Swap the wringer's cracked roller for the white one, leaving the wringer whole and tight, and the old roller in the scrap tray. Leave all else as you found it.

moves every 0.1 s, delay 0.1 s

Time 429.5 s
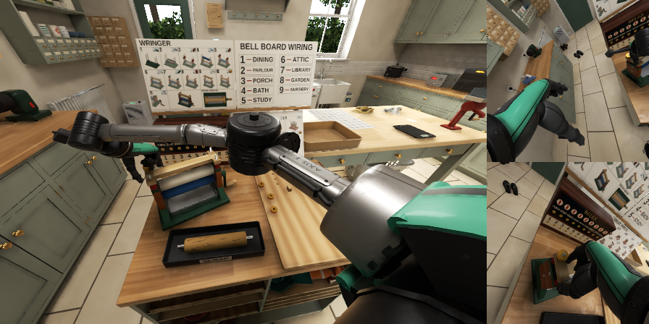C535 R423583353501600500511500599029t515514624i517572625m506543574r490540566l478539559e506535318 L377515277500600500549500413096t515512623i521394624m504394625r487393622l472396602e396496176 E471535

R504479502500499500500i499504501
R508483505500498500500i498506501
R515491508500498500500
R522496513500497500500i498504500
R530499518500496500500
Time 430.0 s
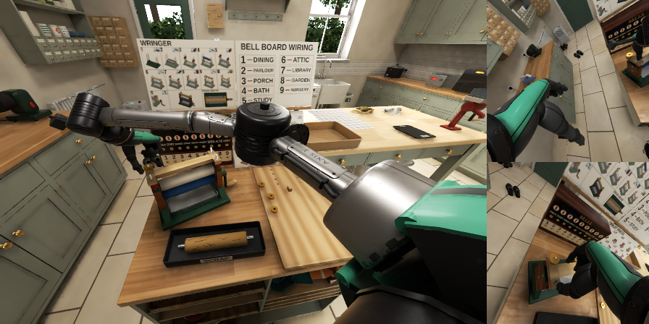C535 R428576356500600500508500600031t515514624i516578626m506543574r490540566l478539559e513531323 L377515277500600500549500413096t515512623i521394624m504394625r487393622l472396602e396496176 E471535

R538500524500496500500
R543500527500495500500
R546499528500494500500
R547499527500494500500
R546499527499495500500
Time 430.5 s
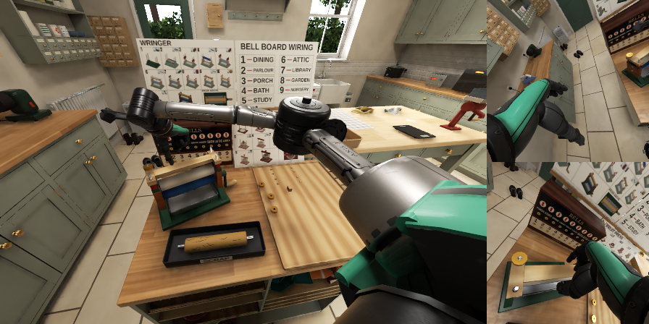C535 R449576369500600501499499600032t515514624i515579626m506543574r490540566l478539559e537531330 L377515277500600500549500413096t515512623i521394624m504394625r487393622l472396602e396496176 E471535

R546500528499495499500
R546500528500494499500
R546501527500494500500
R547503525500494500500
R548507520500494500500
